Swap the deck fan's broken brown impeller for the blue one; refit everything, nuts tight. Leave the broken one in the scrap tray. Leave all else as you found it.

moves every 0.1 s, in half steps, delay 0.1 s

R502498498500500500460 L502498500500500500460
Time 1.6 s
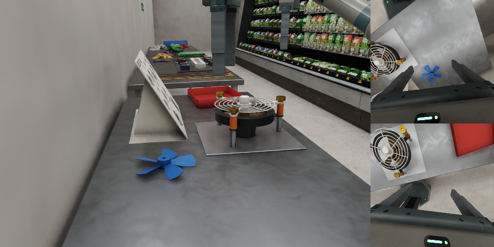C519 R593526539500600500528500596128e651473599 L524526416500600500472500404128e569472345

R496500497500512500460 L507504511500506500460
R489504494500530500460 L512514530500516500460
R475510489500564500460 L520530563500532500460
R462514485500598500465e473474474 L529548599500548500460e463510564
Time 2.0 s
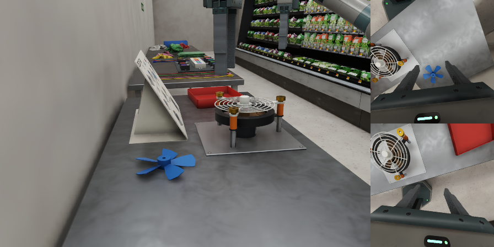C519 R591526538500600500542500591051e649472598 L525528420500600500464500407057e567473347

R450518479500628500500e468464466 L536564626500562500488e454512585
R442520478500644502500e465458459 L542572641500570500500e450516600
R439522476500652502500e462458455 L545576647502574500500e449524610
R439522476500654502500e458458452 L545578647502574500500e450530616
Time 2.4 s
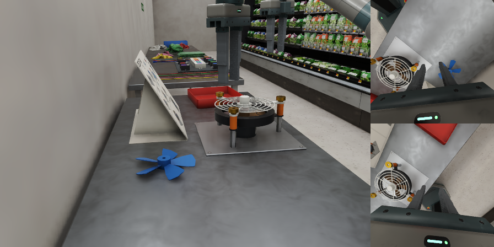C519 R582530535501600500593499536045e644466592 L531539442500600499433500426045e559474362

R437522473500656502500e457458448 L539580630502566500500
R437522473500656502500e455458444 L531580601502552500500
R437522473502656502500e456460440 L522570563502532500500
R439522474502656500500e454460435 L512554530502516500500
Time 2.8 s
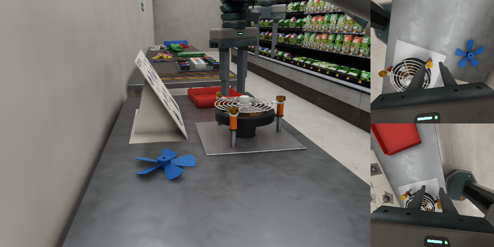C519 R571534530501600500587499451045e638459583 L535552460500600499413500451045e553480377

R439522474500656500500e455460431 L507532511
R439522474500656502500 L502516500
R437522475502656502500
R437522475502656502500e450466419
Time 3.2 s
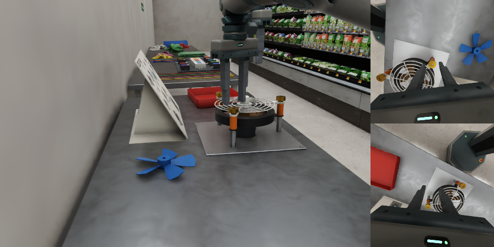C519 R561538526501600500517500401045e631452571 L536557462500600500412500453045e552482378

R437522475502656502500e449468413
R437522473502656502500e450472409
R439522474502654502500e450478405
R439522474500654502500e449482400
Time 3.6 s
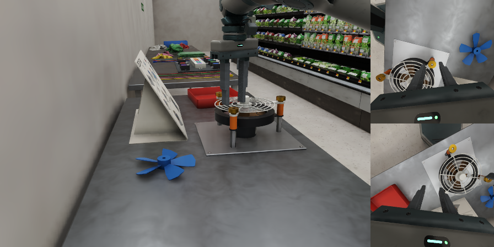C519 R550542522501600500434501425045e623447556 L536557462500600500412500453045e552482378

R439522476500656502500e447490400
R437522475500656502500e445504412
R439524476502654502500e442522434
R438526478502650502500e440534452
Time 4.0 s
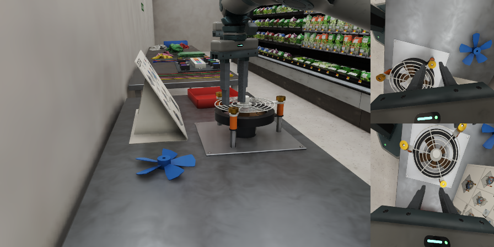C519 R540546517500600500400500503045e615446541 L536557461500600500412500453045e552482378

R448534481500632500500e444542468
R460544485500604500500e450544481
R475548489500570502500e460542495
R489542494e471536506 L504498501
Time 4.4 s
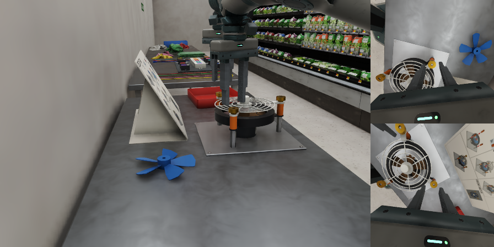C519 R532553515500600500422500562045e608452537 L536557462500600500412500453045e552482378

R496528497500516502500
R502516500
hold
hold
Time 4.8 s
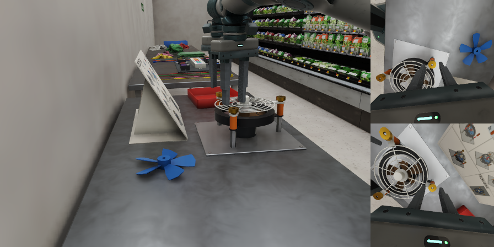C519 R531557514500600500427500568045e606454538 L536557462500600500412500453045e552482378

R502498500
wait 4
R504496501 L504498501
L504496501
hold
hold
hold
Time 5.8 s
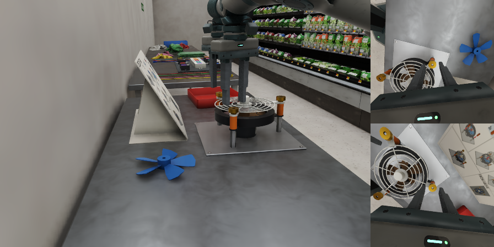C519 R531556514500600500426500568045e606454538 L536556462500600500412500453045e552482378

R504500501 L502500500
R504512501e488520515 L502512502
R502524502e485530524 L504524503
R502532502e480536528 L504532503
R502532502e480536526 L504532503
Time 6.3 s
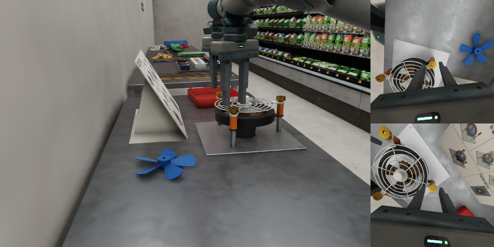C519 R531559514500600500426500568045e605457541 L536559462500600500412500453045e551484379

R502524500e485530520 L502526500
R504516499e488526517 L502516498
R502508500 L502508498
R502502500500500500460 L502502500500500500460
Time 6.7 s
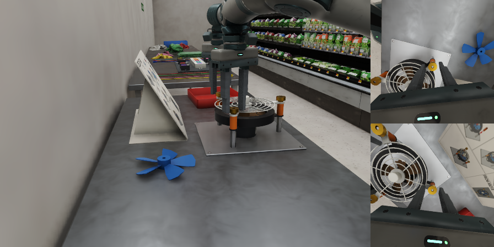C519 R531563514500600500426500568045e604460544 L536563462500600500412500453045e551485379

R502500500500500500460 L502500500500500500460
R502500500500500500463 L502498500500500500463
hold
R504500499500492500500 L504498501500492500500
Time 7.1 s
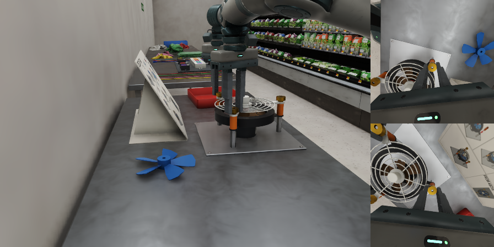C519 R531563515500600500426500568029e604460544 L536563462500600500412500453027e551485379

R504500499500452500500e491536535 L504498501500454500500
R504500499500408500500e487566567 L504498503500408500500
R504498499500372500500 L504498503500372500500
R504498499498358500500 L504498503500356500500e511468510
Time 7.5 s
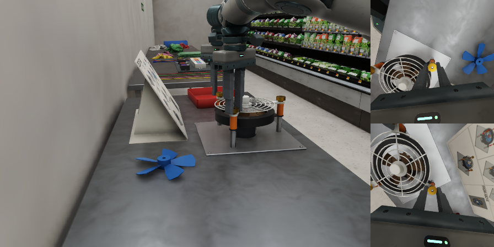C519 R531563515500600501406499534029e603466552 L536563462500600500437500422027e551483379

R504498499498350500500 L504498501500350500500
R504498499498346498500 L504498501500346500500
R504498499498342498500 L504498501500344500500e514464514
R506498499498342498500 L504498501500344500500
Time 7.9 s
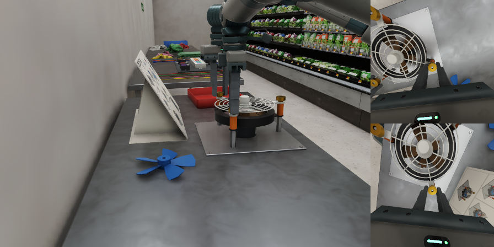C519 R531563515499600501413500451029e602474558 L536563462500600500518500402027e554477380

R506498499500342498500 L504498501500344500500
R506498499500342498500 L504498501500344500500e517460520
R506498499500342498500 L504498501500342500500
R506498499500342498500 L504498501500342500500e523454527
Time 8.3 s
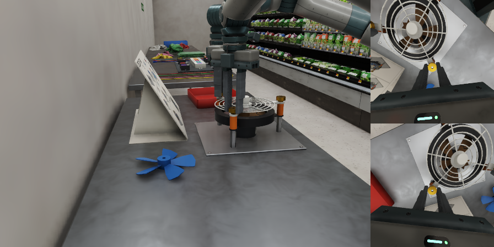C519 R531563514499600500483500402029e601481563 L536563462500600500587500451027e557470383

R506498501500344498500e492536511 L504498501500344500500
R506498501500346498500 L504498501500348500500
R506498501500348498500 L504498501500350500500
R506498501502348498500 L504498501500350500500e529454538
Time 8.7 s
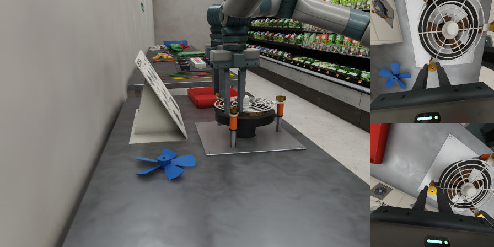C519 R531563514500600500564500423029e600486565 L536563462500600500593500536027e561462387

R506498501502350500500 L504498501500350500500
R506498503500350500500e493528505 L506498501500350500500
R506498503500350500500 L506498501500350500500
R506498503500348500500 L506498501500350500500
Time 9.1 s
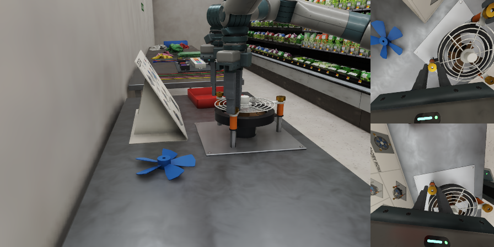C519 R531563514500600500600500497029e599491566 L536563462500600500535500594027e567454394

R504498503500348500500 L506498501500350500500
R504498503500350500500e494526501 L506498501500350500500e532468549
R504498503500350500500 L506498501500350500500e518482533
R504498503500350500500 L506498501500350500500e506494519
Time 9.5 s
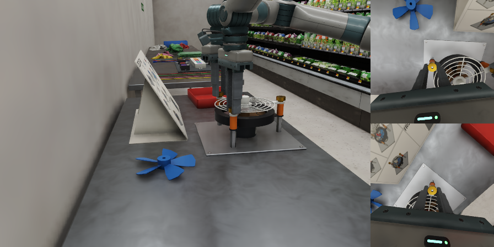C519 R531563514500600500568500573029e599494567 L536563462500600500452500588027e573447401

R504498503502350500500 L506498501500350500500e499502508
R504498503500350500500 L506498501500350500500e496506503
R504498501500362500500 L506498501500362500500e494506501
R504498501500402500500 L506498501500402500500
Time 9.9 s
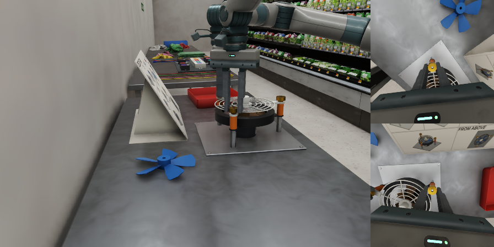C519 R531563514500600500491500600029e598497568 L536563462500600500403500523027e574447402

hold
hold
hold
hold
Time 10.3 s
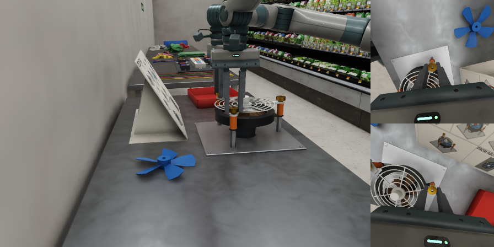C519 R531563514500600500468500595029e598498568 L536563462500600500400500500027e574446402

L502498500500500500500
hold
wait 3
R504500501500500500511 L502498500500500500513
hold
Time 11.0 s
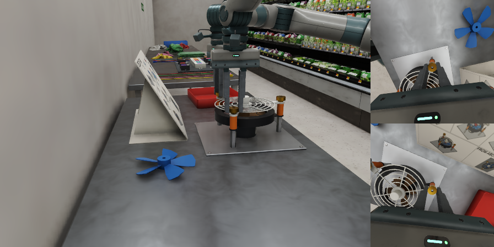C519 R531563514500600500468500595029e598498568 L536563462500600500400500500029e574447402

hold
hold
R500498498500522500534 L504500499500522500534e477524479
R500498498500568500500 L506500501500568500500e437568431
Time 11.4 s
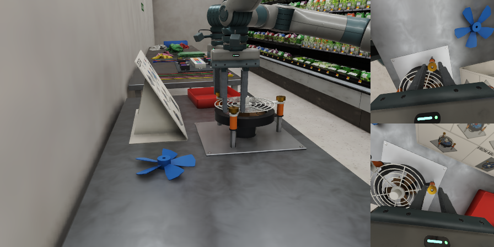C519 R532563515500600500468500595054e598498568 L536563462500600500400500500054e573447402

R500496498500610500500 L504500501500610500500e410608401
R500498498502636500500 L498498498502636500500
R500498498500646500500 L497498496502646502500
R504496499500650500500 L498496498500648502500
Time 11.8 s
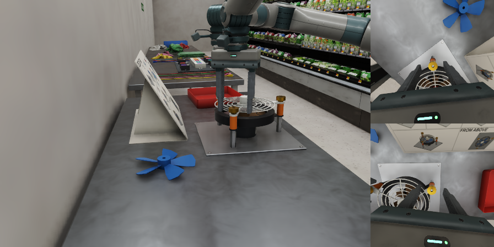C519 R531563515500600500527500596074e598496567 L536563462500600500418500557074e561462387

R506496501500650502500e501480494 L504496501500650502500
R504498501500650500500 L502498500500650500500
R502498500500650500500 L502498500500650500500
R500498498500652500500 L500500498500650500500
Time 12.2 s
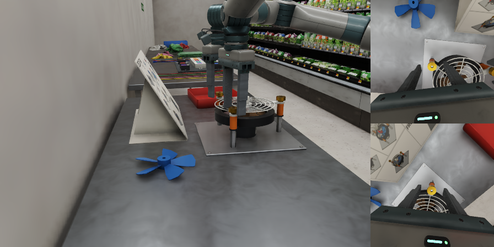C519 R532563515500600500590500543074e599493567 L536563462500600500488500599074e557470383

R502498500500652500500e501478490 L502500500500650500500
R502498500500652502500 L502498500500650500500
R502498500500650502500 L502498500500650500500e483540494
R502498498500650502500 L502498498500650500500
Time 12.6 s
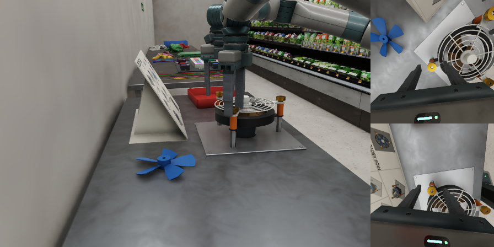C519 R531563515500600500592500460074e600488565 L536563462500600500567500574074e553478380

R502496500500650500500 L502498498500652500500
R502498500500652500500e500474484 L502498498500652500500
R502498500500652500500 L502500500500652502500
R502498498500652502500 L502498500500650502500e490530501
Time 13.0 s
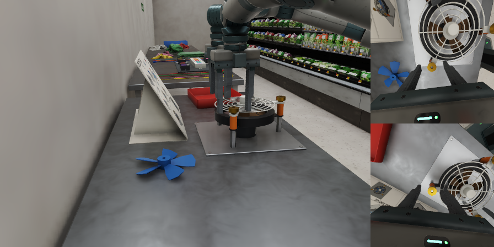C519 R531563515500600500530500404074e600484564 L536563462500600500600500497074e551484379

R504498499500650500500 L502498500500650500500
R504498499500650500500e501468478 L502498500498650500500
R502498500500650500500 L502500500498650500500
R500496500500650500500 L502498500500650500500
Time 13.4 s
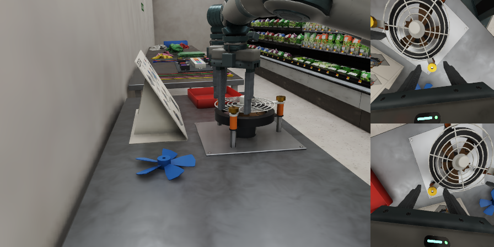C519 R532563514500600500447500415074e601478561 L536563462500600500564500423074e550489378

R502498500500630502460 L502500498500630500460
R502498500500586500460 L502498498500586500460e496516501
R504498501500542500460 L502498500500542500460
R502498500500514500466 L504498501500514500466
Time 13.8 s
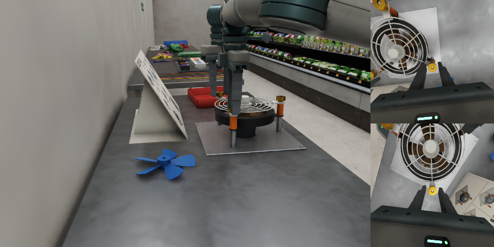C519 R531563514500600500406500466029e602474558 L536563462500600500503500400034e549492378

hold
hold
R504498501500478500500 L504498501500478502500
R504498501500434500500 L504498501500434500500
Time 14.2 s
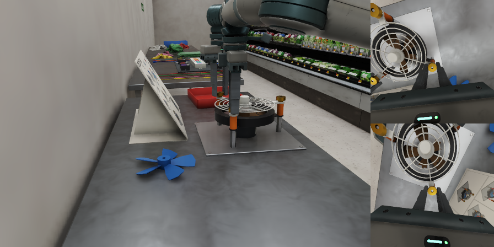C519 R531563514500600500405500468029e602474559 L536563462500600500500500400027e549492378

R504496501500390500500e492528513 L504498501500392500500
R504496501500364500500 L504498501500364500500
R504496501500354500500 L504498501500354500500e507472509
R504496501500352500500 L504498501500352500500
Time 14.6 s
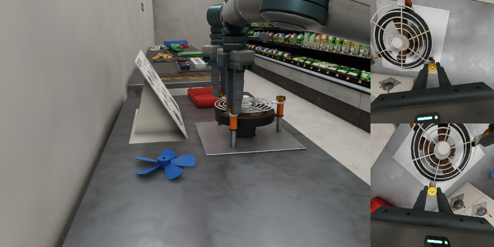C519 R531563514500600500439500421029e601479561 L536563462500600500555500417027e550488378

R504496501500352500500 L504498501500350500500
R504496501500350500500 L504498501500350500500e511468510
R504496501500350500500e493534509 L504498499500350500500
R504496501500350500500 L504498499500350500500
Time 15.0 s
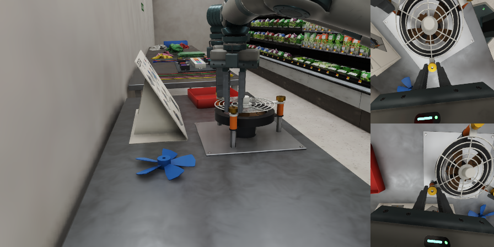C519 R531563514500600500518500402029e600485564 L536563462500600500599500486027e552483379

R504496501500350500500 L504498499500350500500
R504498501500350500500 L504498499500350500500
R504496501500350500500e493528505 L506498499502350500500e512466514
R504496501500350500500 L506498501502350500500
